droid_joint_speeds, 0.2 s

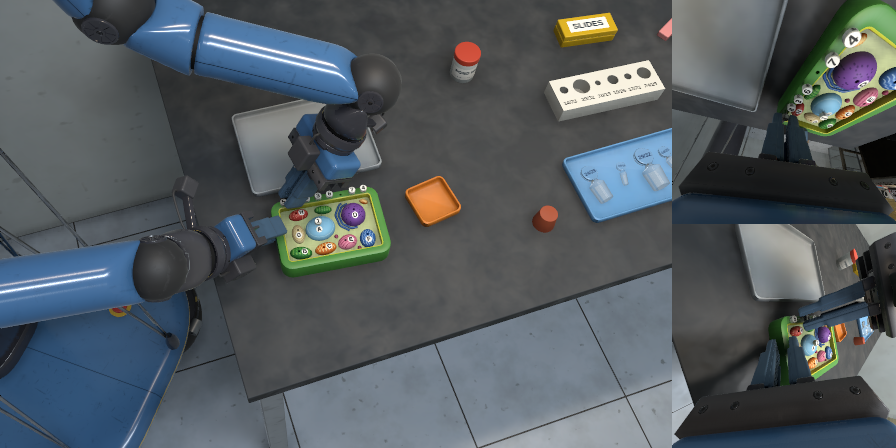R joints -39 6 65 41 -29 58, 442 170 37, 35 70 -63, 59 36 73, 16. L joints 11 19 61 17 -105 -144, 456 226 57, -34 -36 -87, 73 -69 0, 9. Torso joints 807. Camera 651 -261 1004, -12 44 -89, 94 32 4

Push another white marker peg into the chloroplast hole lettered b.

[0.00, 0.01, -0.01, 0.00, 0.00, 0.00, 0.85, 0.00, -0.01, 0.09, 0.01, -0.07, 0.02, 0.93, 0.000]
